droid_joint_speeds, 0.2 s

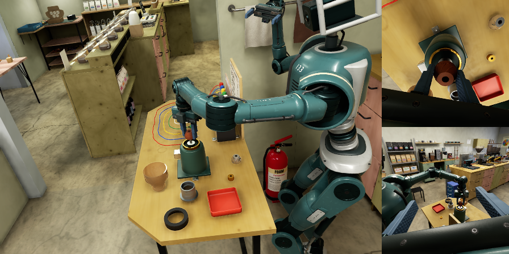R joints 50 44 24 117 -53 90 -16, 306 -244 521, 19 98 -7, 96 -18 21, 110. L joints 99 36 -100 87 -82 86 -55, 516 182 174, -1 0 -100, -97 26 1, 40. Torso joints 409. Base. Camera 87 1086 798, 36 -78 -51, -93 -35 -12

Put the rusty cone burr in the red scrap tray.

[0.01, 0.00, -0.01, -0.01, 0.00, 0.00, 0.00, 0.00, 0.12, -0.02, -0.14, 0.01, 0.10, -0.08, 2.04, 0.72, -0.002, 0.000, 0.000, 0.00]
